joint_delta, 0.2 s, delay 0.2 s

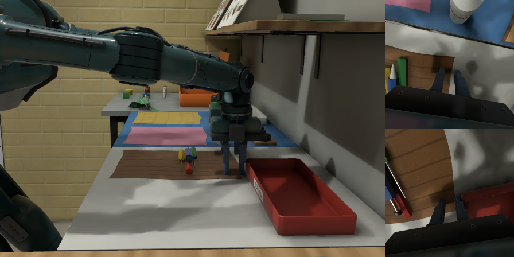R joints 83 3 -98 52 -90 79 -39, 562 -10 13, 0 0 -100, 100 -2 0, 23. L joints 83 24 -97 64 88 -78 -51, 577 161 13, 2 1 -100, 100 -4 1, 23. Torso joints 321. Base. Camera 413 -948 315, 5 98 -21, 100 -5 1

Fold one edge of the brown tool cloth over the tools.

R498509499522500499512483 L499510499520497502511484
